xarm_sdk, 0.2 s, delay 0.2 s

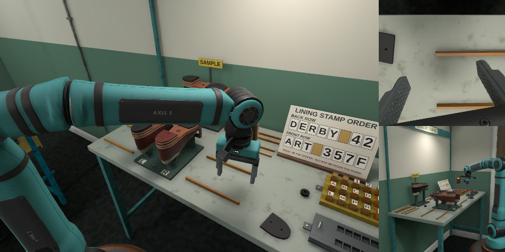R 358 -425 140, 0 1 -100, 3 100 1, 87. Camera -123 -499 611, 78 34 -52, 36 -93 -7
arm.set_servo_cartesian([358.1, -425.1, 139.7, 179.1, -0.2, 178.2])
arm.set_gripper_position(669)

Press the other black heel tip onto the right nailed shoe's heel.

arm.set_servo_cartesian([324.3, -534.4, 95.6, 179.9, -0.4, 157.1])
